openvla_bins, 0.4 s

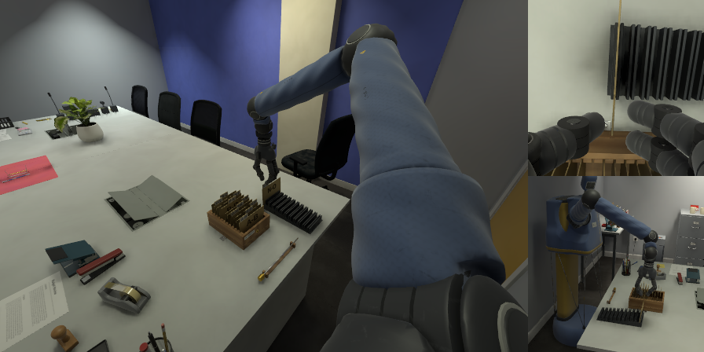R 7 12 1048, 3 87 49, 76 29 -58, 19, tips 0 -22 177, 15 20 178, -15 21 178. Base. Head -44 31. Camera 1488, 0 -86 -52

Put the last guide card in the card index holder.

128 128 128 128 128 128 28 128 130 128 128 126 128 128 126 128 128 128 128 128 128
